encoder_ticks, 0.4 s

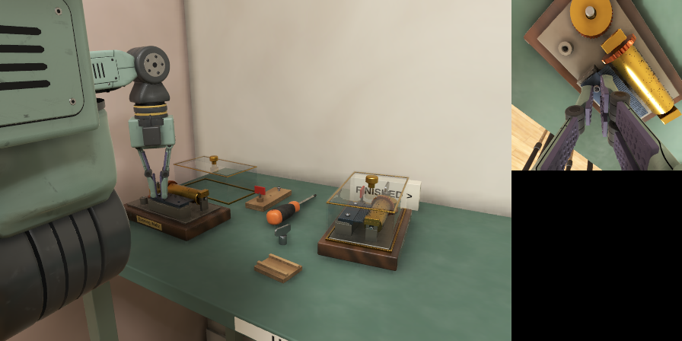R joints -87 105 82 105 74 94 -61, 626 255 897, 0 0 -100, 65 -76 0, 8. Torso joints 595. Base. Camera 80 -282 1143, 84 47 -28, 48 -88 -3
1056,3239,2978,3248,2886,3117,1358,8,595,0,0,2048

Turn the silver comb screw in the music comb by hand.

1061,3188,2942,3241,2923,3170,1992,6,595,0,0,2048
